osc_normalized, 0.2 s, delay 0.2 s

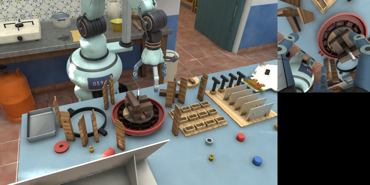R 404 161 172, 1 1 -100, 33 -95 -1, 130, tips 0 -73 146, 64 36 146, -63 37 146. Base. Camera 1129 -180 687, -75 29 -59, 36 93 1

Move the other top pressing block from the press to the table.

[0.081, -0.128, -0.024, 0.007, -0.002, -0.160, -0.83, 0.000, 0.000, 0.000, 0.000, 0.000, 0.000, 0.000, 0.000, 0.000, 0.000, 0.000, 0.000]
